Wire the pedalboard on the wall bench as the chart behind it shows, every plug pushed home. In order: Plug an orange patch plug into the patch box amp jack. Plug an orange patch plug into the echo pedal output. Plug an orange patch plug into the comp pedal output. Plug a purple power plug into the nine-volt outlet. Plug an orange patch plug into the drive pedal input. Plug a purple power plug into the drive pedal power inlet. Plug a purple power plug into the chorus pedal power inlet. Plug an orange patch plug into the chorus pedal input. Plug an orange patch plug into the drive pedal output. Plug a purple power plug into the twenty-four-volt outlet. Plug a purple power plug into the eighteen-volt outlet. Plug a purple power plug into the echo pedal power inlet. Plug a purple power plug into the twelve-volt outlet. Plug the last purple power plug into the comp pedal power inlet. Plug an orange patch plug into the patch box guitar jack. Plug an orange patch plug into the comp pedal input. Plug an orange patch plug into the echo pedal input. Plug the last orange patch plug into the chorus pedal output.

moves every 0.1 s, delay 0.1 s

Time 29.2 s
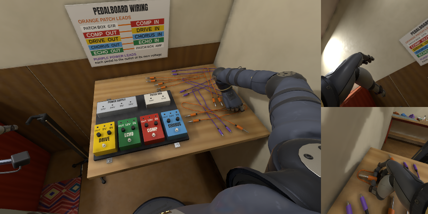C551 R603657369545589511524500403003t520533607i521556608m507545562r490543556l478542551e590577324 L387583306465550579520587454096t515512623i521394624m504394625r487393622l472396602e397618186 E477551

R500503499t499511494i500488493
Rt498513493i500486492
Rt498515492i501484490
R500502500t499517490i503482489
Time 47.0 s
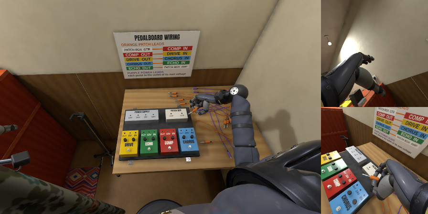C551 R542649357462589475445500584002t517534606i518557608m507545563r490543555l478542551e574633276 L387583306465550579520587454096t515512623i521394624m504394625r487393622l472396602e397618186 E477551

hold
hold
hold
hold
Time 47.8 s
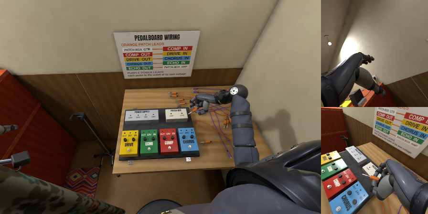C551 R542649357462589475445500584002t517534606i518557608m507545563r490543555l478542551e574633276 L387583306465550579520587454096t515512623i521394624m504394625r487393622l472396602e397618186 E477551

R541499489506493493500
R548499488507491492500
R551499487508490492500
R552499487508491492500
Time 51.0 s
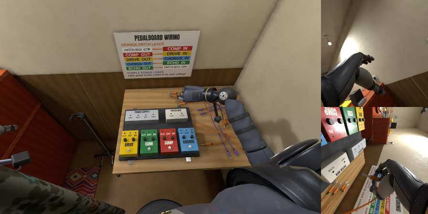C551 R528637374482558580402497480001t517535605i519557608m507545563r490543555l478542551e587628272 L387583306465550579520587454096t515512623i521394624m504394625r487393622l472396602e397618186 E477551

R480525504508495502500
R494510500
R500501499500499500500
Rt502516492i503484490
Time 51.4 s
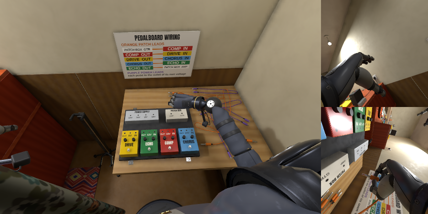C551 R518648376474548584404497472001t517535605i519557608m507545563r490543555l478542551e581631272 L387583306465550579520587454096t515512623i521394624m504394625r487393622l472396602e397618186 E477551

Rt502511495i502488493m500500499l500500499
Rt502509496i502490495
hold
Ri500490494l501500501
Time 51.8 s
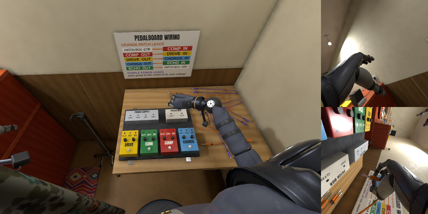C551 R518648376473548584404497471002t517534606i521557609m507545562r490543555l478542550e581631272 L387583306465550579520587454096t515512623i521394624m504394625r487393622l472396602e397618186 E477551

hold
R500503501501500500500
R495516502504497501500
R490531502506494502500
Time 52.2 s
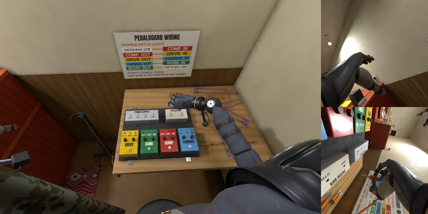C551 R518649377473547584404497471002t518534606i520557609m507545562r490543555l478542551e580631272 L387583306465550579520587454096t515512623i521394624m504394625r487393622l472396602e397618186 E477551

R489538503508493503500
R490535504508494503500
R494521502505496502500
R498507500
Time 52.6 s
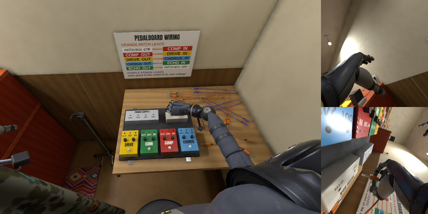C551 R514662378464538585407497462002t518534606i520557609m507545562r490543555l478542551e574633272 L387583306465550579520587454096t515512623i521394624m504394625r487393622l472396602e397618186 E477551

Rm500500501
hold
hold
R500501499
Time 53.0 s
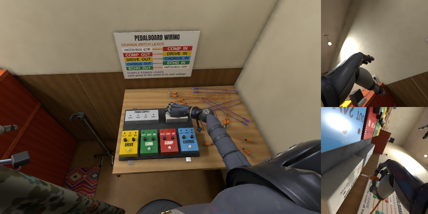C551 R513664378462536585408497461002t518534606i520557609m507545562r490543555l478542551e572634273 L387583306465550579520587454096t515512623i521394624m504394625r487393622l472396602e397618186 E477551

R501503498
R501504497
R501505497
R501503498
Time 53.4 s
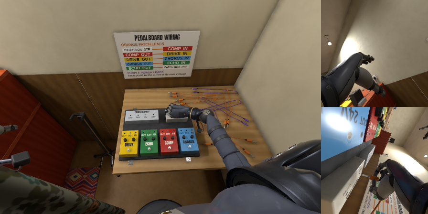C551 R513666377462536585408497461002t518534606i520557609m507545563r490543555l478542551e572634272 L387583306465550579520587454096t515512623i521394624m504394625r487393622l472396602e397618186 E477551

hold
hold
R500501501
R500502501
R499503501
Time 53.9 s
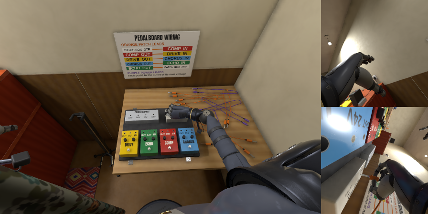C551 R514667377462536585408497461002t518534606i520557609m507545563r490543555l478542551e572634272 L387583306465550579520587454096t515512623i521394624m504394625r487393622l472396602e397618186 E477551

R500503501
R500503500
R500504499
R500504500t503511495i501488492
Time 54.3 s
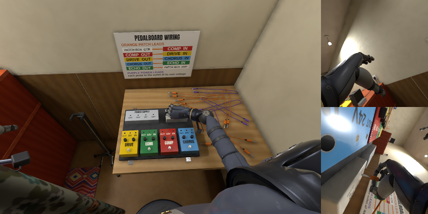C551 R513667377462536585408497461002t517535606i520557609m507545563r490543555l478542551e571634272 L387583306465550579520587454096t515512623i521394624m504394625r487393622l472396602e397618186 E477551

Rt504513494i502486491
Rt504515492i502484489
Rt504517491i502482488
Rt504519490i504482488
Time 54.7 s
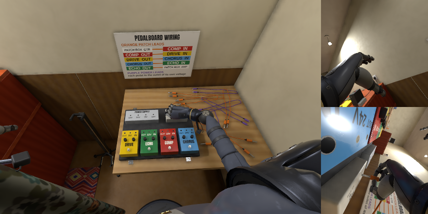C551 R513668377463536585408497461002t517535605i518557608m507545563r490543555l478542551e571634273 L387583306465550579520587454096t515512623i521394624m504394625r487393622l472396602e397618186 E477551

Rt504520489i504481487
hold
R500499500
R500495500
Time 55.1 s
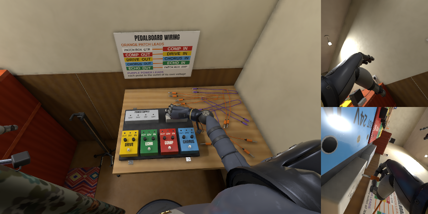C551 R513668377462536585408497461001t517535605i519557608m507545563r490543555l478542551e571634273 L387583306465550579520587455096t515512623i521394624m504394625r487393622l472396602e397618187 E477551

Rt504518490i504482488
R499498501t503514493i502486491m500500499
R498500501t503509496i502490494l500500499
hold
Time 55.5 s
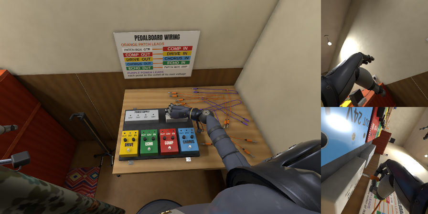C551 R513666377463536585408497461002t518535606i519557608m507545562r490543555l478542551e572634272 L387583306465550579520587454096t515512623i521394624m504394625r487393622l472396602e397618186 E477551

R499501501t502509496
Rm500500501l500500501
hold
hold
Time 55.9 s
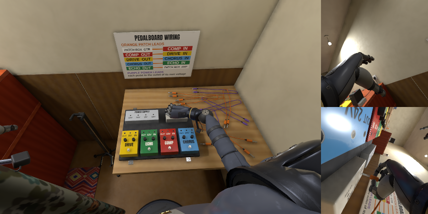C551 R513667377462536585408497461002t519534606i520557608m507545562r490543555l478542551e571634273 L387583306465550579520587454096t515512623i521394624m504394625r487393622l472396602e397618186 E477551

R501499500
R502499500
R502501500
R501503500
R500503500
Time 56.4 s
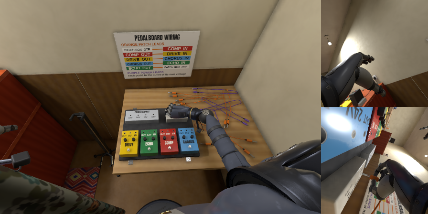C551 R513667377462536585408497461002t519534606i520557608m507545563r490543555l478543551e572634273 L387583306465550579520587454096t515512623i521394624m504394625r487393622l472396602e397618186 E477551

R499503500
hold
R500503500t501511495i501488493l501499500
Rt502513494i502486492
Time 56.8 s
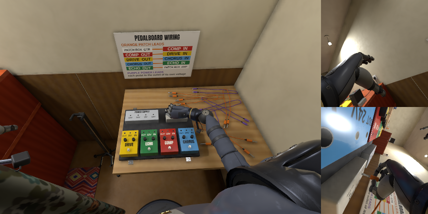C551 R513667378462536585408497461002t519534606i520557608m507545563r490543555l478543551e571634273 L387583306465550579520587455096t515512623i521394624m504394625r487393622l472396602e397618186 E477551

Rt502515492i502484490
R500501500t503518490i504482488
R500498500t503520489i504481487
R500495500
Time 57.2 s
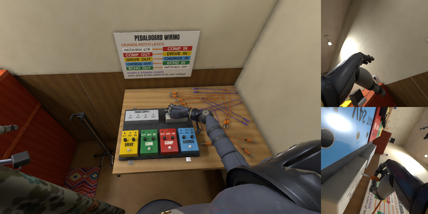C551 R513667378462536585408497461002t518535605i519557608m507545563r490543555l478542551e571634273 L387583306465550579520587454096t515512623i521394624m504394625r487393622l472396602e397618186 E477551

R499495501t502516492i503484490
R499497502t502511495i502488493m500500499l500501499
R499500502t502509497i502490495
R498501502t502509496
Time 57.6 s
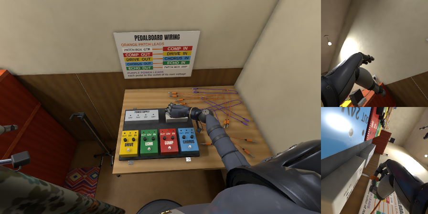C551 R513666378463536585408497461002t518535606i519557608m507545562r490543555l478542550e572634273 L387583306465550579520587454096t515512623i521394624m504394625r487393622l472396602e397618186 E477551

Ri500490494l500500501
hold
hold
hold
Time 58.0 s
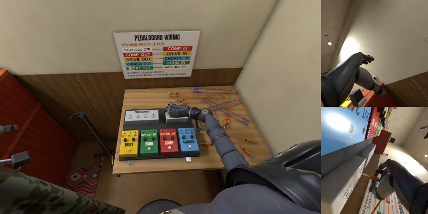C551 R512666378462536585408497461002t519534606i518557609m507545562r490543555l477542551e571634274 L387583306465550579520587454096t515512623i521394624m504394625r487393622l472396602e397618186 E477551

hold
R500502500
R501504500
R501505500
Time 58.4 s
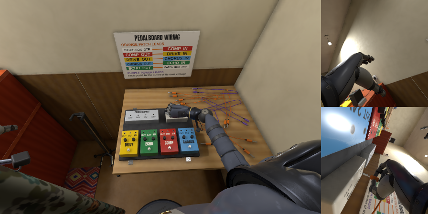C551 R512667378462536585408497461002t519534606i518557609m507545562r490543555l477542551e571634274 L387583306465550579520587454096t515512623i521394624m504394625r487393622l472396602e397618186 E477551

R500504500
Rt500510495i502489493m500500501
Rt501512494i503487492
Rt501514493i503485491
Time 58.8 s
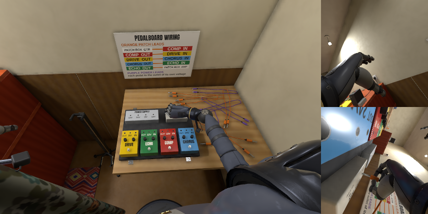C551 R512668379462536585408497461002t518534606i518557608m507545562r490543555l477542551e570634274 L387583306465550579520587455096t515512623i521394624m504394625r487393622l472396602e397618186 E477551

Rt502516491i504484489
Rt502519490i504481487
R500498500t502520489i504480486
R500495500
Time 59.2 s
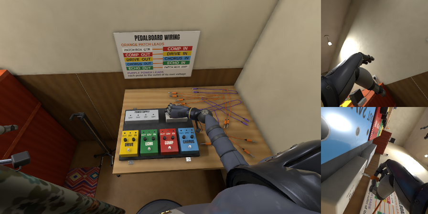C551 R512667379462536585408497461001t518535605i519557608m507545563r490543555l477542551e570634274 L387583306465550579520587454096t515512623i521394624m504394625r487393622l472396602e397618186 E477551

R500495501t502518491i504482488
R499498501t502513494i503485491m500500499l501500499
R498499501t501509496i502489494
R498501501t501508496i502490494
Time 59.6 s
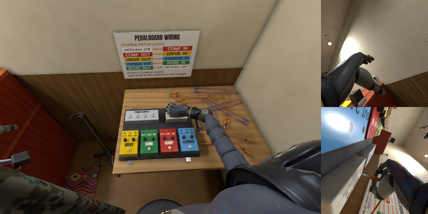C551 R512666379462536585408497461002t518535606i518557608m507545562r490543555l478542550e571634274 L387583306465550579520587454096t515512623i521394624m504394625r487393622l472396602e397618186 E477551

R499501501t501509496
Rm500500501l500500501
hold
hold
R500502500
